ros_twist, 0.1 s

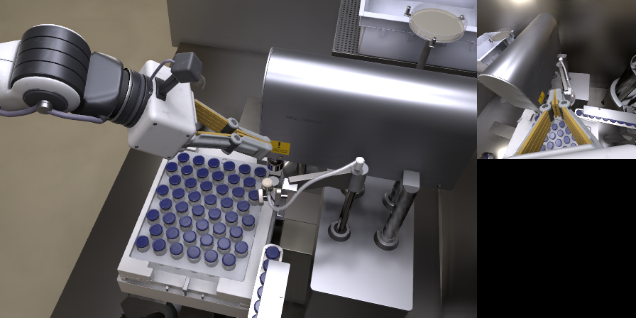R 638 -383 611, 74 -32 -59, -40 -92 0, 0. Camera 381 -735 1128, 34 53 -78, 85 -53 1

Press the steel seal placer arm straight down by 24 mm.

twist: {linear: {x: 0.082, y: -0.082, z: -0.034}, angular: {x: 0.00, y: 0.00, z: 0.00}}
gripper: {position: 0.001}
